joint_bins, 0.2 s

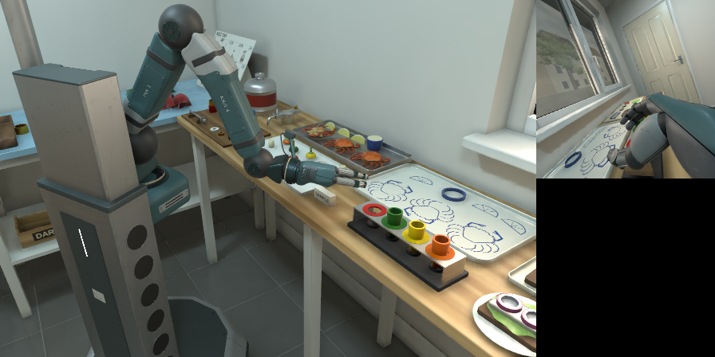R joints 75 25 134 -60 67, 243 -541 121, 73 -59 -35, -54 -81 23, 46, tips 15 16 124, 24 77 125, 6 77 125. Torso joints 475. Base. Camera -632 -863 605, 74 48 -46, 53 -85 -4

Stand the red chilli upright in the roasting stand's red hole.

121 113 138 146 103 122 128 128 128 128 128 128 128 128 128 128 128 128 128
